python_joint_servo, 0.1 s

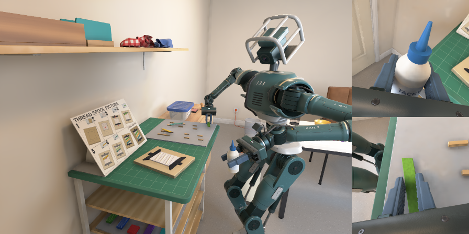R joints 59 104 -99 113 -33 49 -111, 267 -351 41, 17 75 -64, 97 -23 -1, 18. L joints 95 112 -116 139 4 -37 -100, 405 427 172, 91 14 -39, 15 -99 0, 38. Torso joints 425. Base. Camera 659 1065 550, -10 -95 -31, -99 11 0
right.servo_j([1.025, 1.815, -1.725, 1.973, -0.577, 0.858, -1.929])
right.gripper.move(0.018)
left.servo_j([1.664, 1.961, -2.026, 2.422, 0.073, -0.645, -1.750])
left.gripper.move(0.038)
torso.move(0.425)
base.move(0.000, 0.000, 0.000)

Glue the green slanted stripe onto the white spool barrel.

right.servo_j([1.028, 1.801, -1.642, 2.030, -0.631, 0.845, -1.791])
right.gripper.move(0.000)
left.servo_j([1.664, 1.961, -2.026, 2.422, 0.074, -0.645, -1.751])
left.gripper.move(0.029)
